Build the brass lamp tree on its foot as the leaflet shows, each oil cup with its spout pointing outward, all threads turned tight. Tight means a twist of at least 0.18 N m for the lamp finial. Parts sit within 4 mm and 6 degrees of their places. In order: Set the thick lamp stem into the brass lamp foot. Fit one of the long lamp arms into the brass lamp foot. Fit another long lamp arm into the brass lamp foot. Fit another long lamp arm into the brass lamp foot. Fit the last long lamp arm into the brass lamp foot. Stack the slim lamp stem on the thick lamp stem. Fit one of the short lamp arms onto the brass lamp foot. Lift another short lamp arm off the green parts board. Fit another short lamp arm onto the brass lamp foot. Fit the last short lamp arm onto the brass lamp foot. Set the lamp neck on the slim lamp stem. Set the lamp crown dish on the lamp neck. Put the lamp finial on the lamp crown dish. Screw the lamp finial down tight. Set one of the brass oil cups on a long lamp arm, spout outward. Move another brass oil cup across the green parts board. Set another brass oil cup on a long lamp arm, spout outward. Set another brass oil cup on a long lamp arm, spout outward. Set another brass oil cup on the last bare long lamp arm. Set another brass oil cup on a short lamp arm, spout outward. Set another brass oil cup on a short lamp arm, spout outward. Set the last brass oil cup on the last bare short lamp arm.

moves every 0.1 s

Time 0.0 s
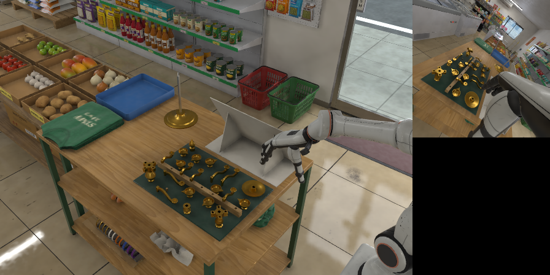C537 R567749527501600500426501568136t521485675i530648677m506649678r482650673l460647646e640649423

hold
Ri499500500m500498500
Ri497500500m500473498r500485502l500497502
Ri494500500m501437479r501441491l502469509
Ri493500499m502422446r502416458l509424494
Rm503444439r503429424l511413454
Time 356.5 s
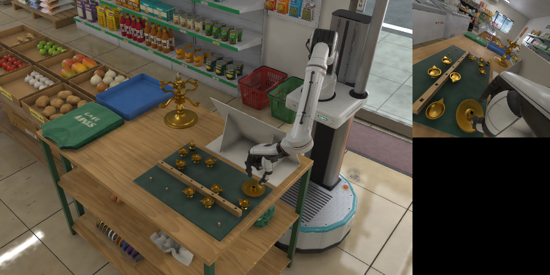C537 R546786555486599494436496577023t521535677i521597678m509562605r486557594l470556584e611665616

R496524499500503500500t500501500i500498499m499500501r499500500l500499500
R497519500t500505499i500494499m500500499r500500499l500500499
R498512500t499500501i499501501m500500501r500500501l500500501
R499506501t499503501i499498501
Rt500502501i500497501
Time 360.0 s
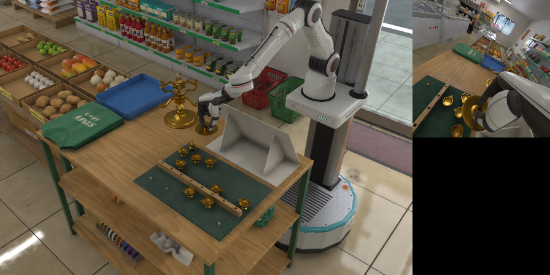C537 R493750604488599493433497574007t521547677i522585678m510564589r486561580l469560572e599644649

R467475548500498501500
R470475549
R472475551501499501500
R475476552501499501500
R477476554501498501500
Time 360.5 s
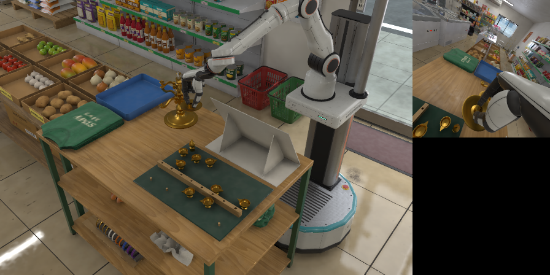C537 R477737631488599493431497572007t521547677i522585678m510564589r486561580l469560572e598640662

R481477555
R484477555500499501500
R486478555500499501500
R487478559500498501500
R489479559
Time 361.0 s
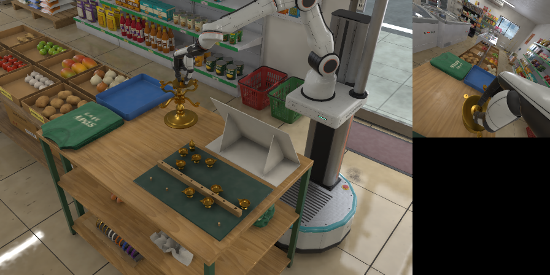C537 R468725662489599492428497569007t521547677i522585678m510564589r486561580l469560572e600636673

R489479559501499501500
R490482554
R491488547
R494499536
R496510526
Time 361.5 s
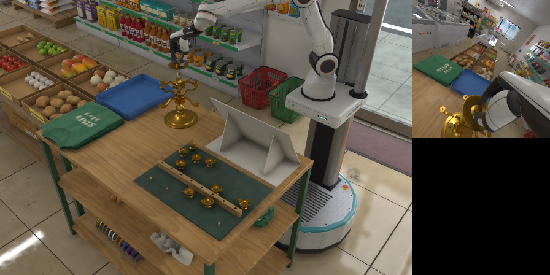C537 R463719689489599492427497568007t521547677i522585678m510564589r486561580l469560572e599636681

R498517514501500501500
R500518505
R502511500
hold
R501498500
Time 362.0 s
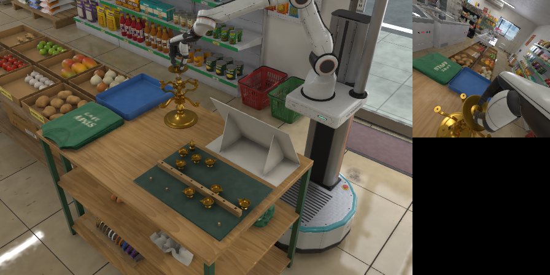C537 R462726693488599493427496568007t521547677i522585678m510564589r486561580l469560572e598637682

hold
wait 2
R502499499
R503499498
hold
hold
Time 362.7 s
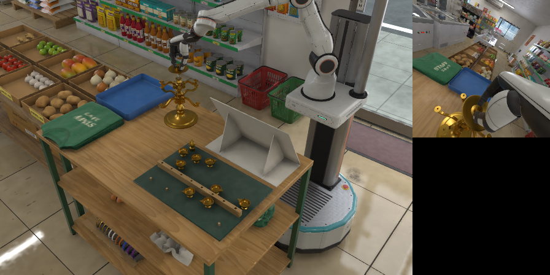C537 R462726693488599493427496568007t521547677i522585678m510564589r486561580l469560572e598637682

hold
R501499500
R500500499499500501500
R499501499
R500502500
R501503500
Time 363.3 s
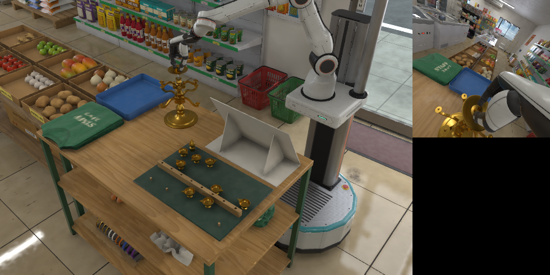C537 R461727692487599492427496568007t521547677i522585678m510564589r486561580l469560572e597637682

R502504500
R502504500
R501504500
R501504500
R501504500
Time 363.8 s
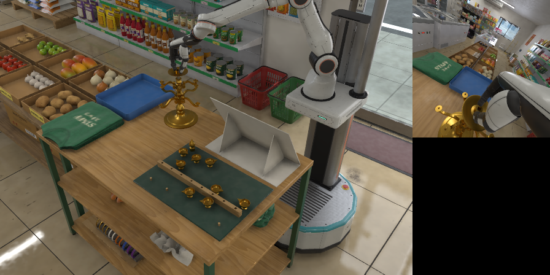C537 R461730692487599492427496568007t521547677i522585678m510564589r486561580l469560572e597637682

R501504500
R502504500
R502503501499500500500
R501502503497500500500
R501502504495500500500
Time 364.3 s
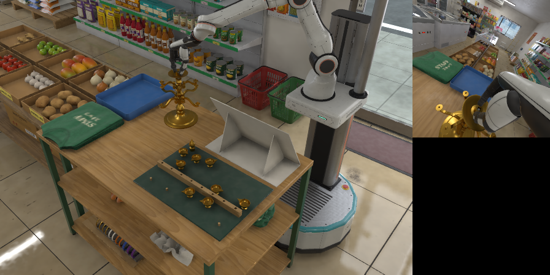C537 R461732693488599489427499569007t521546677i522585678m510564589r486561580l469560572e596638682

R501502503495500500500
R501500501496500500500
R501500500496500500500
R501500500497500500500
R502499499498500500500t503515496
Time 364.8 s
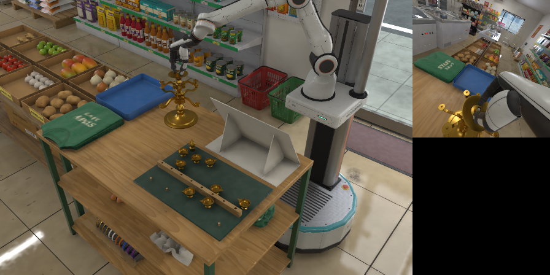C537 R461733693488598482427504568007t521546677i522585678m510564589r486561580l469560572e596638684

R502498497501500501500
R502498496504500501500
R501499495506500500500
R501499495507500500500
R501499496506500501500
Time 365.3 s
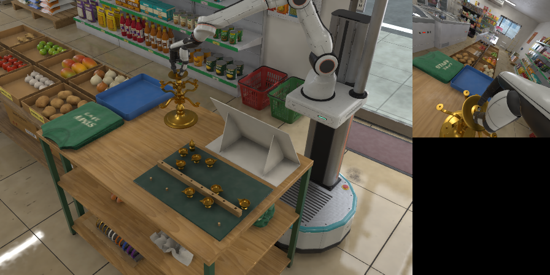C537 R461733692487599491427497568007t521547677i522585679m510564589r486561580l469560572e596638682

R501500498
R501500500501500500500
hold
hold
R501501499500503500500
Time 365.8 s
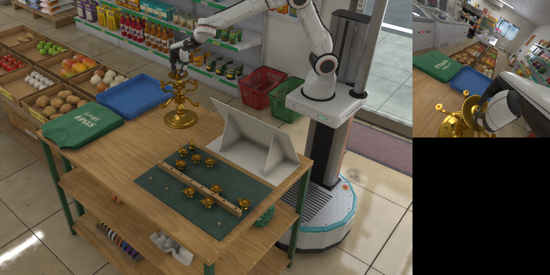C537 R461734692487599493427496569007t522546677i522585679m510564589r486561580l469560572e596638681

R502503500499506501500
R502504499499506501500
R502503499499505501500
R501503499500505500500
R501504499500504500500
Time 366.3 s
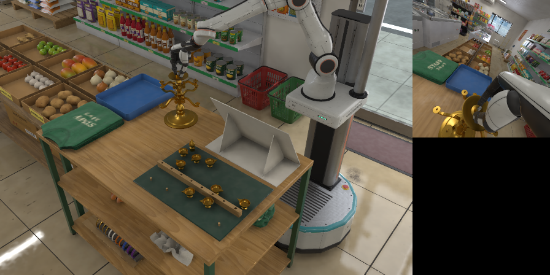C537 R462735692485599493435496576007t521547677i522585679m510564589r486561580l469560572e594639680

R501503499500502500500
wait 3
Rt502508498i501492497
Rt500499500i500499500
Ri500501500
Rt500498500i500501500
Rt501498500i500502500
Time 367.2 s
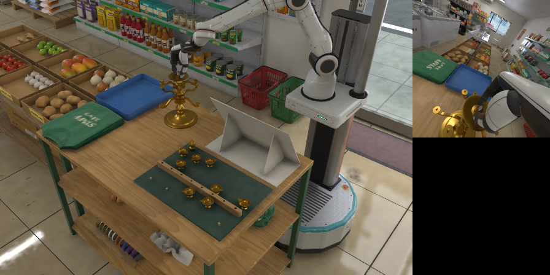C537 R462736692485599493436496576009t520545677i522588679m510564589r486561580l469560572e594639680

Rt501497500i500502500
Rt500493500i499508499m500497504r500497504l501497503
Rt500495500i499507499m500499505r500496505l500498504
Rt500495500i499505499m499499511r500498509l501497508
Ri500501500m499501507r500499506l500500505
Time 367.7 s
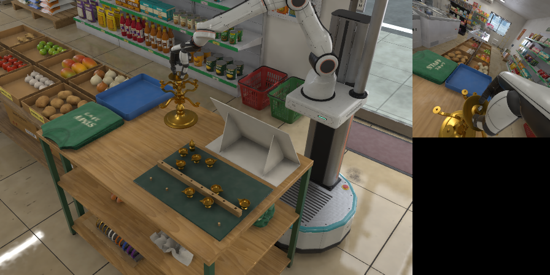C537 R462736692485599493436496576018t521540676i521596678m510562595r486557585l469557577e594639680

R502493500i500499500m499500504l501499503
R502483500m500500503r500500503l500500502
R501474499m500500503r500500503l500500502
R502472497t500501500m500500503r500500503l500500502
R502476492t500494500i500506500m500500503r500500503l501500502
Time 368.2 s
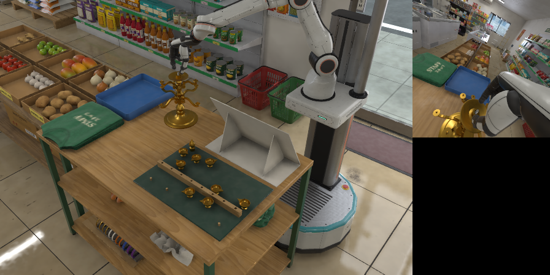C537 R462727692485599493436496576020t521538677i521596678m509562601r486557591l469556582e597637680

R504485486500501499500m500500503
R505497479m500500503l501500502
R506508473501501499500l500499501
R507518465501501498500
R508524456501502497500
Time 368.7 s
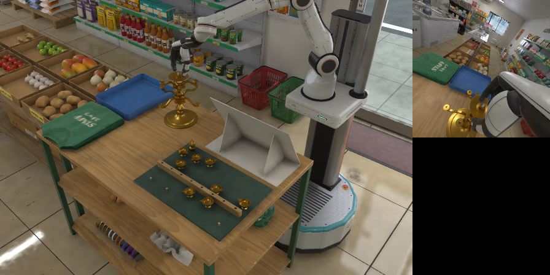C537 R464727679487599494437496578028t521532676i521602678m509562605r486557594l469555584e596638676

R509527450501503497500
R510528448501503497500
R511529449501503496500
R511531450501503496500
R511531451501502497500
